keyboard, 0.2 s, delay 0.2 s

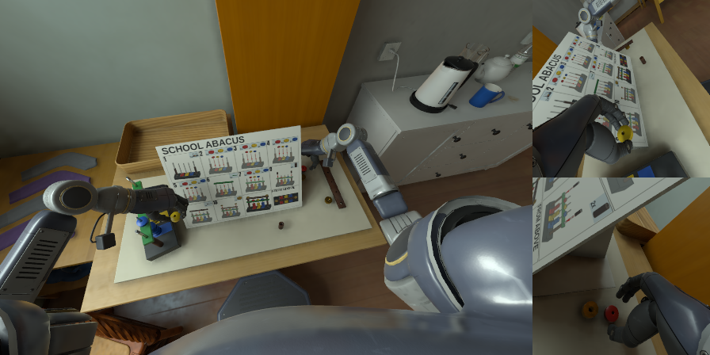R 155 640 470, 0 100 0, -87 0 50, 46, tips 15 16 124, 24 77 125, 7 77 125, -10 40 66, -21 39 59. L -269 545 213, 0 100 1, -88 1 -48, 22, tips 15 -28 124, 24 -65 126, 6 -65 125, -10 -42 56, -22 -42 51. Base. Head -11 57. Camera 688, 0 84 54, 100 0 0

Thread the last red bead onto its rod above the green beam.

R> x1 L> a36 r23 w9 q1 x15
